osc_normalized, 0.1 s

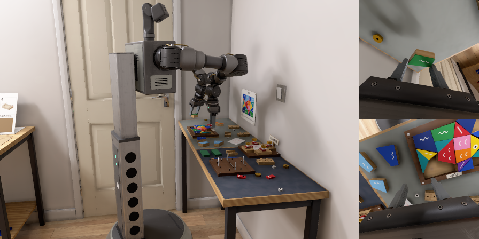R 430 -63 91, 1 0 -100, 36 93 1, 60. L 499 316 82, -10 37 -92, -97 -26 0, 56. Base. Camera -476 -1504 527, 41 88 -23, 90 -43 -1

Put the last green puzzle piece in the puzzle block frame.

[-0.029, -0.079, -0.001, 0.003, 0.000, 0.121, -0.10, -0.017, -0.041, -0.001, -0.002, 0.002, -0.114, 0.09, 0.000, 0.000, 0.000]
